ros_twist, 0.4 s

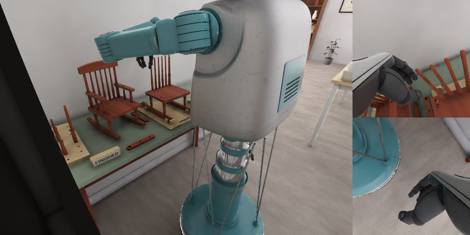R 36 -299 458, -66 -6 -75, 74 7 -67, 24, tips 15 19 124, 16 74 126, 6 43 74. L 539 64 1009, 6 -10 -99, -96 -27 -3, 24, tips 15 -27 124, 24 -66 125, 6 -66 125. Base. Camera -308 646 1260, 63 -60 -49, -69 -73 0

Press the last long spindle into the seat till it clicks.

right_twist: {linear: {x: 0.000, y: 0.000, z: 0.000}, angular: {x: 0.00, y: 0.00, z: 0.00}}
right_gripper: {position: 0.025}
right_thumb: {thumb_x: 0.000, thumb_y: 0.000, thumb_z: 0.000}
right_index: {index_x: 0.000, index_y: 0.000, index_z: 0.000}
right_middle: {middle_x: 0.000, middle_y: 0.000, middle_z: 0.000}
left_twist: {linear: {x: 0.036, y: -0.052, z: 0.142}, angular: {x: 0.19, y: 0.09, z: 0.00}}
left_gripper: {position: 0.024}
left_thumb: {thumb_x: 0.000, thumb_y: 0.000, thumb_z: 0.000}
left_index: {index_x: 0.000, index_y: 0.000, index_z: 0.000}
left_middle: {middle_x: 0.000, middle_y: 0.000, middle_z: 0.000}
cmd_vel: {linear: {x: 0.000, y: 0.000}, angular: {z: 0.000}}
